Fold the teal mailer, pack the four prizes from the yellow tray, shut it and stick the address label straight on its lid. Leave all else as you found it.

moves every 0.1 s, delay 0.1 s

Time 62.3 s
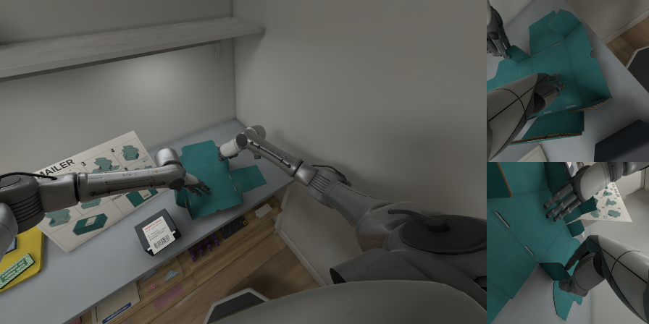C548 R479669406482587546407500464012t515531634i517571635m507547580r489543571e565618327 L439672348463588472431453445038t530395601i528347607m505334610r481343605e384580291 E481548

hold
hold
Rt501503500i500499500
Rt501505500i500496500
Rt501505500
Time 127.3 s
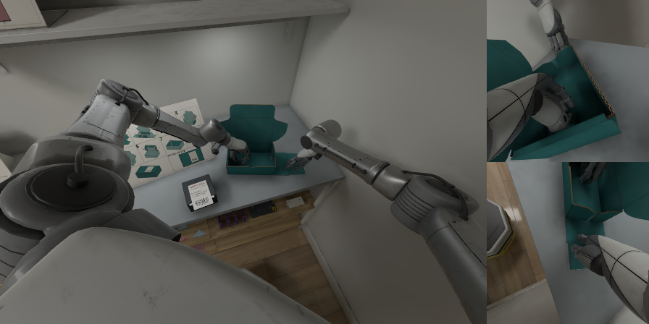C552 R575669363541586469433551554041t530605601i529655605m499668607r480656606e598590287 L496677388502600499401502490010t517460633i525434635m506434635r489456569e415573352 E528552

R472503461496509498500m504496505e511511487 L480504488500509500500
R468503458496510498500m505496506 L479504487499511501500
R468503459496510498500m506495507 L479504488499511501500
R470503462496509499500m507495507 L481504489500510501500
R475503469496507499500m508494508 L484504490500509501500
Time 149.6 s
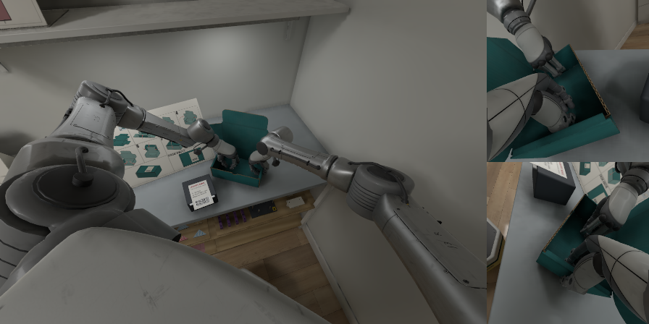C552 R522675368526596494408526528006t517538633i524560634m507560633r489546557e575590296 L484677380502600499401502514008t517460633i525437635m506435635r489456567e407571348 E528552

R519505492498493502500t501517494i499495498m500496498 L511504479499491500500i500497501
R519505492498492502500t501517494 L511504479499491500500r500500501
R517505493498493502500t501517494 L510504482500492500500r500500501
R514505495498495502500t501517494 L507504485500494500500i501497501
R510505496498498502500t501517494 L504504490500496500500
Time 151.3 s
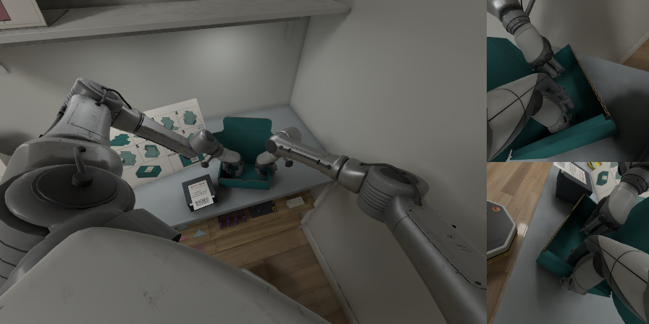C552 R530673366527596500404527510013t516535634i524564634m507564633r489546558e582589294 L490677370501600499400501495009t517461633i525437635m506435635r489456569e405569347 E528552

R505456496498501502500m500507502r500498506e520475504
R507457494499502503500i501505501m500505502r500498508
R512467490500504504500t500499500r500499506 L500492497
R519481485501507506500r500500506 L500472497
R525493479502509509500r500500504 L501455498t499503501m500499500r500500502
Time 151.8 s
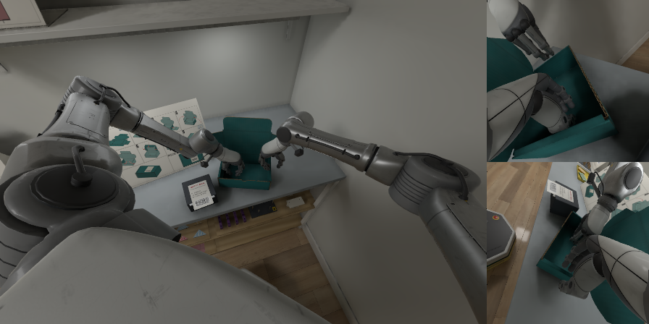C553 R535654362521598499404521516028t515528634i526572635m507572635r489543569e598580291 L490672369501600499400501495013t516464633i526434635m506434635r489456569e404565347 E528552

R528501474504511512500 L499451497i500499500m500499500
R529505473504512512500 L492458495499499500500t499505501i500495500m500495500
R528507474504512512500 L483467494499498500500t499507500i500492500m500492500
R527507475504512512500e535517457 L472478491500496501500t498510500i500490500m500490500
R526508475505512512500e532517455 L462487488500495501500t498511500i500489500m500489500
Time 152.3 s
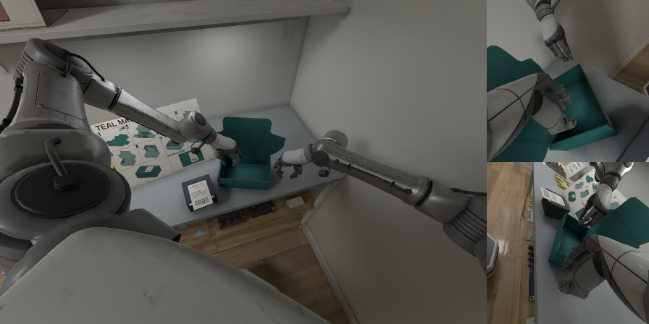C552 R547656351502600503406501535028t515528634i526572635m507572635r489543571e617587275 L484654368501600500400501493026t515470634i526428635m507428635r489456571e398549345 E528552

R525507475505512512500 L457493486500494500500t498511500i500489500m500489500
R525507475504512512500 L455496485500494500500t498511500i500489500m500489500
R524507476504512512500 L454496485500494501500t499508500i500492500m500492500
R523507477505512512500 L454497485500494501500
R517506483504509509500 L467498489500495501500
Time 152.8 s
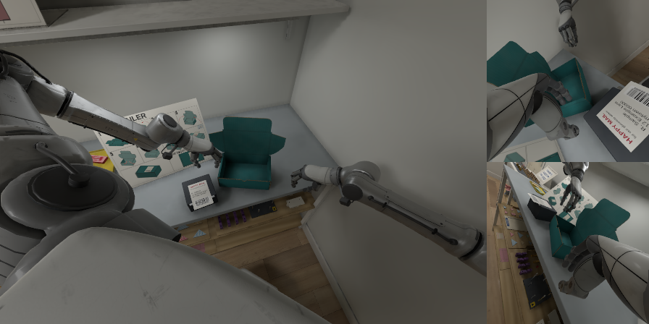C552 R559659339483598513419478554028t515528634i526572635m507572635r489543571e632596249 L461650361500600500402500482057t513486634i526412636m507412635r489456571e382542329 E528552

L485499494
R502501499500501501500 L497500499
hold
hold
hold
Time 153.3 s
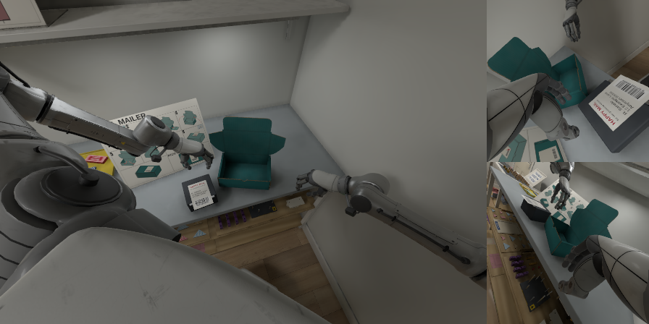C552 R562660336478596517424472558028t515528634i526572635m507572635r489543571e634599240 L454650359500600500402500478059t512486634i526411635m507411635r489456571e376540323 E528552

hold
R501499496 L501498496
R501499496 L501498496
hold
hold
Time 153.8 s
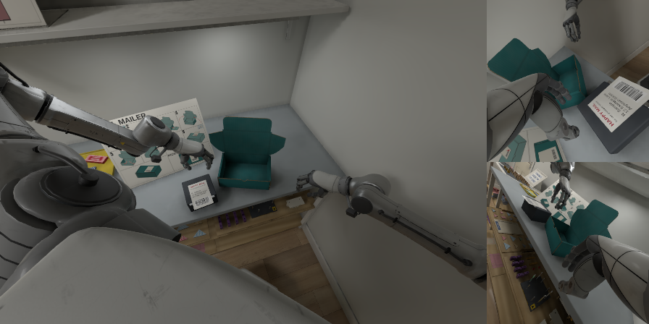C552 R562660336478596517424472558028t515528634i526572635m507572635r489543571e635599239 L454649358500600500402500478059t512486634i526411635m507411635r489456571e376540323 E528552

hold
R501499498
R504499497500501500500 B499502502
R508499496 B498503505
R510499495500501500500 B498504507
R513499494500502500500 B497505509
R516500493500503500500 B497507511
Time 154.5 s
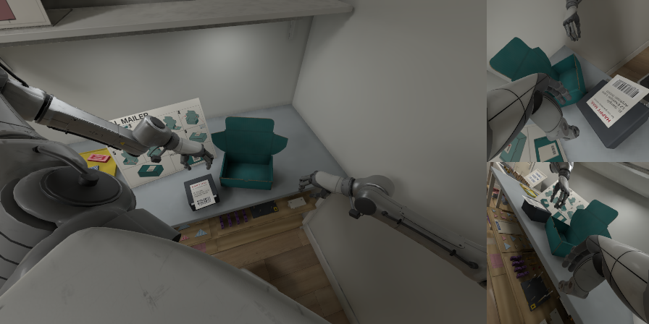C552 R565660335478596517424472559028t515528634i526572635m507572635r489543571e636598237 L454650358500600500402500479059t512486634i526411635m507411635r489456571e376540323 E528552

R519499492500503500500 B496507513
R522499490500503500500 B495508515
R524499489500503500500 B495509517
R526499488500503500500 B494511518
R528500488500504500500 B494512520
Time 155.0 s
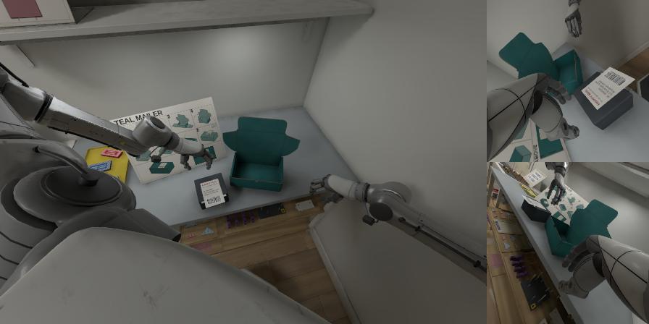C552 R576660331479596518428472563028t515528634i526572635m507572635r489543571e640595230 L454649358500600500402500479059t512486634i526411635m507411635r489456571e376540323 E528552

R528500486500504500500 B493512521
R529499485500504500500 B493512522
R532499484500505500500 B493513523
R533499482500505500500 B493513523
R532500482500505500500 B492513524
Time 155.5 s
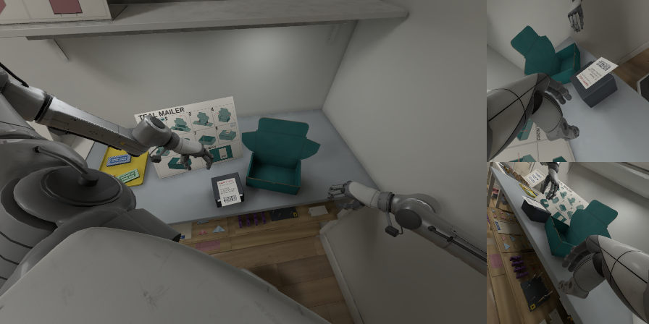C552 R592660324480596520433472569028t515528634i526572635m507572635r489543571e645589219 L454649359500600500402500479059t512486634i526411635m507411635r489456571e376540323 E528552

R532500482500505500500e506486481 B492514524
R532500480500504500500 B492514524
R531500480500504500500 B492514524
R530499480500505500500 B493513524
R530499480499505500500 B493513524
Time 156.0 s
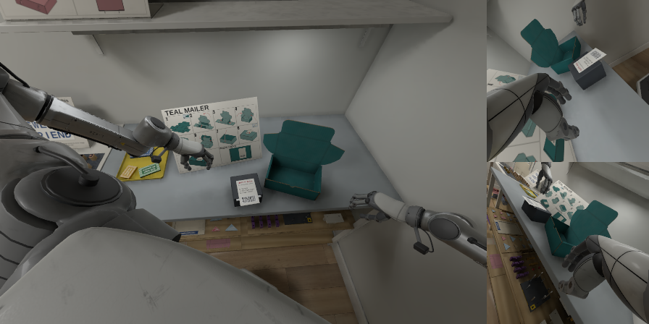C552 R609660314482596522439472574028t515528634i526572635m507572635r489543571e648583207 L454650358500600500402500479059t512486634i526411635m507411635r489456571e376540323 E528552

R529500480499504500500 B493513523
R527500480500504500500 B493513521
R525499481500504500500 B493512520
R524500482500504500500e500494486 B494511519
R521500483500503500500 B494510518
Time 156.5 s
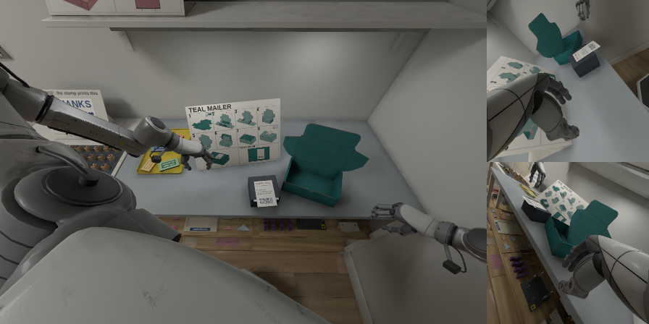C552 R624660304484596523446472579028t515528634i526572635m507572635r489543571e648579196 L454650359500600500402500479059t512486634i526411635m507411635r489456571e376540323 E528552

R520500484500503500500 B495509516
R517500485500503500500 B495508515
R514499487500503500500 B496507513
R512499489 B497506511
R510500491500501500500 B498505508
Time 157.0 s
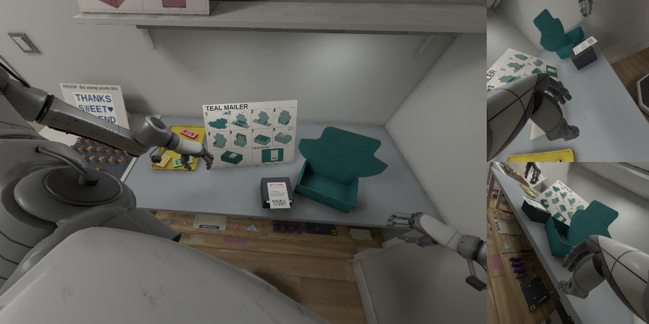C552 R634660296485596524451472582028t515528634i526572635m507572635r489543571e647577189 L454650359500600500402500479059t512486634i526411635m507411635r489456571e376540323 E528552

R508500493500501500500 B498504506
R505500495500501500500 B498502504
hold
hold
hold
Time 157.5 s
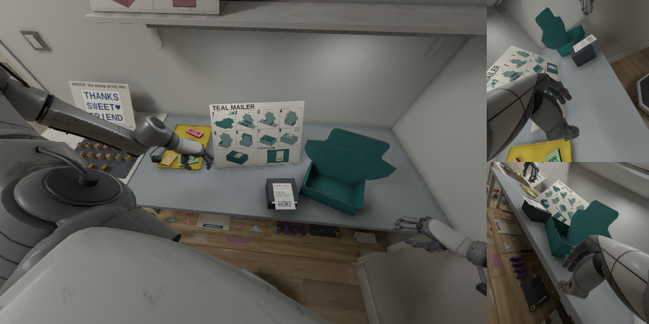C552 R637660293486596524452472583028t515528634i526572635m507572635r489543571e647577186 L455650359500600500402500479059t512486634i526411635m507411635r489456571e376540323 E528552

hold
hold
hold
hold
hold
L501499499
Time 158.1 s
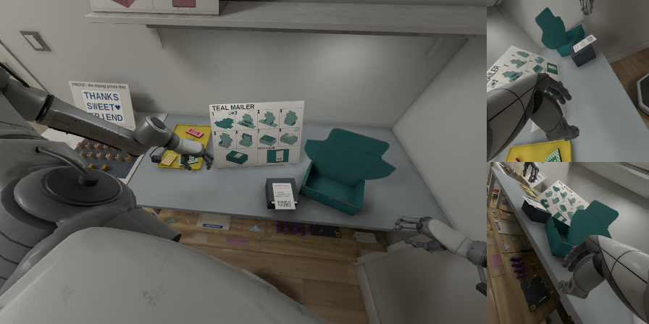C552 R637660294486596524452472583028t515528634i526572635m507572635r489543571e647577187 L454650359500600500402500479059t512486634i526411635m507411635r489456571e376540323 E528552

L503499500501500499500
L508499502501499498500
L513499503502499497500
L519499504503498496500
L523499505503497495500
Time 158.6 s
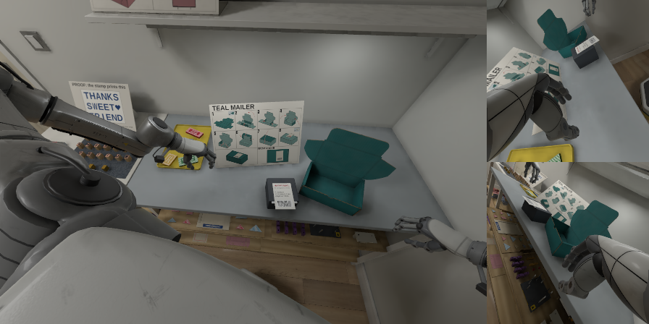C552 R637660294486596524452472583028t515528634i526572635m507572635r489543571e647577187 L459650360503600502403503477059t512486634i526411635m507411635r489456571e376544324 E528552

L525497505503496494500
L527496505504495493500
L526496506504494493500
Re500501501 L523496506503492493500e497531495
L519494507502490493500e493534489
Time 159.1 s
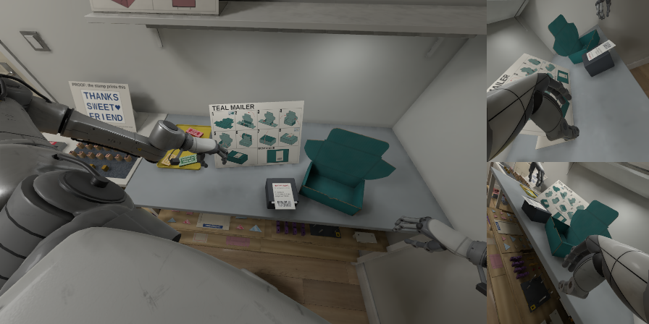C552 R637660294486596524452472583028t515528634i526572635m507572635r489543571e647577187 L473648364513599509406515469059t512486634i526411635m507411635r489456571e376556324 E528552

L513494506502488494500e492536485
L506494507502487495500e491534482
L497495507500486496500e490534477
L487496506499485498500e488534471
L478497504498484499500e487532466
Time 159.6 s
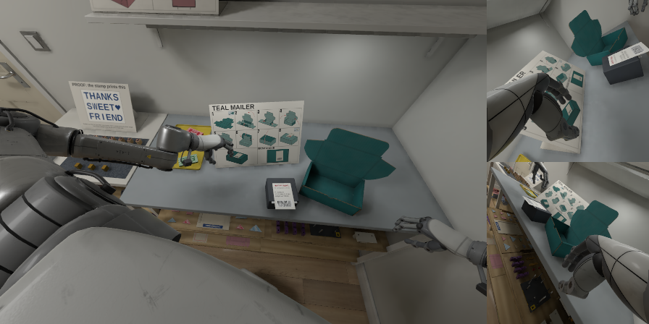C552 R637660294486596524452472583028t515528634i526572635m507572635r489543571e646577187 L478646368520597512416524451059t512486634i526411635m507411635r489456571e372570317 E528552

L469497503498484501500e486528462
L462497500497484502500e486523459
L456498497496485503500e487518458
L452497494496486504500e488513458
L451497492495487505500e489510459
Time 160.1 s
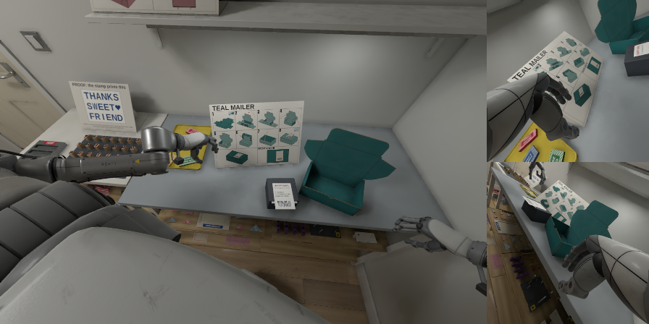C552 R637661294486596524452472583028t515528634i526572635m507572635r489543571e647577187 L458644369515598511435518426059t512486634i526411635m507411635r489456571e363583292 E528552

L452497489495488506500e491507462
L454496487495490506500e492502465
L458495486496492505500e493499468
L464495487497493505500e495498473
L471496489497494505500e496498480
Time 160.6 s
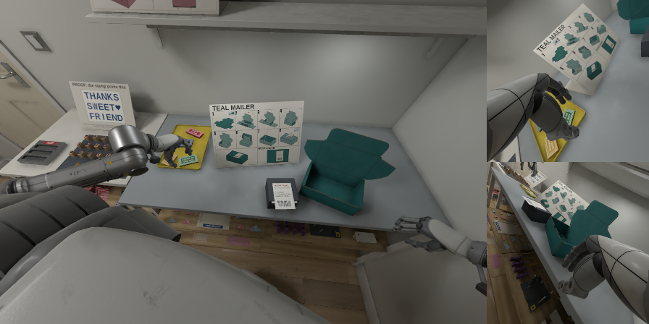C552 R637660294486596524452472583028t515528634i526572635m507572635r489543571e647577187 L434642363505600504449507414059t512486634i526411635m507411635r489456571e359583273 E528552

L478496491497496504500e497497486
L486498494
L494499497
L498499499500499501500
hold
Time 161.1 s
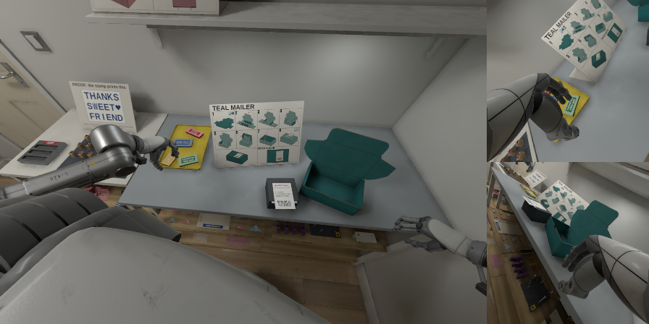C552 R637660294486596524452472583028t515528634i526572635m507572635r489543571e647577187 L425641360501600502453502412059t512486634i526411635m507411635r489456571e358582268 E528552

L500499499500500500500
Lt500499500i500501500m500501500
L498503511500498500500t500503500i500498500m500498500
L495509529500493500500t499506500i500494500m500494500
L494513542500491500500t499508499i500492500m500492500
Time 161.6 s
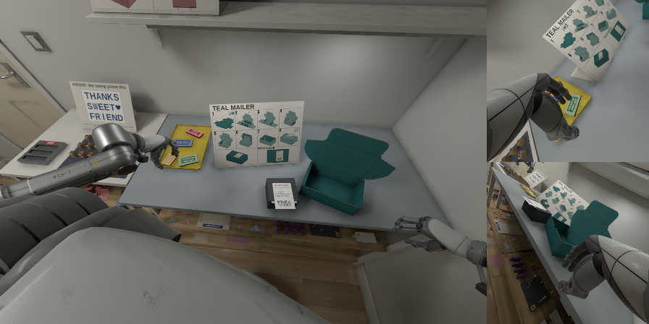C552 R637660294486596524452472583028t515528634i526572635m507572635r489543571e647577188 L425642364501600501456502410061t512488634i526411636m507410635r489456571e358583270 E528552

L495513546500490500500i500495500m500495500
L494513546501490500500
L494513545501490500500t500501500
L494512545501490500500
L494512545501490500500
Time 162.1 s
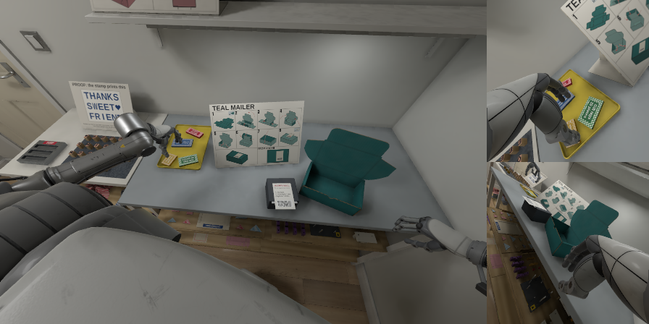C552 R637660294486596524452472583028t515528634i526572635m507572635r489543571e647577187 L421651390501600501475501403074t511495634i526404636m507404635r489456571e368595290 E528552

L494513545501490500500
L494513546501490501500
L495513544501490501500
L495515541502490500500
L496521534502492500500
